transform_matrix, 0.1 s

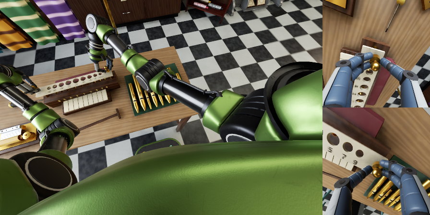R 642 165 156, 1 3 -100, 64 -77 -1, 16, tips 0 -17 145, 12 16 146, -12 16 146. L 621 562 156, 2 2 -100, 96 28 2, 15, tips 0 16 144, 12 -16 146, -12 -16 146. Base. Head -16 68. Camera 90 -13 751, 35 -10 -93, -28 -96 0
right matrix: 0.772 0.635 0.011 0.642 0.635 -0.772 0.028 0.165 0.026 -0.014 -1.000 0.156; gripper: 0.016; thumb: 0.000 -0.017 0.145; index: 0.012 0.016 0.146; middle: -0.012 0.016 0.146
left matrix: -0.278 0.960 0.020 0.621 0.960 0.278 0.021 0.562 0.014 0.025 -1.000 0.156; gripper: 0.015; thumb: 0.000 0.016 0.144; index: 0.012 -0.016 0.146; middle: -0.012 -0.016 0.146
base: 0.000 0.000 0.000
head: -0.280 1.190

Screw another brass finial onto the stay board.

right matrix: 0.772 0.635 0.011 0.636 0.635 -0.772 0.027 0.160 0.026 -0.014 -1.000 0.161; gripper: 0.001; thumb: 0.000 -0.006 0.141; index: 0.012 0.008 0.143; middle: -0.012 0.007 0.143
left matrix: -0.278 0.960 0.020 0.622 0.960 0.278 0.020 0.556 0.014 0.025 -1.000 0.162; gripper: 0.000; thumb: 0.000 0.006 0.141; index: 0.012 -0.008 0.143; middle: -0.012 -0.007 0.143
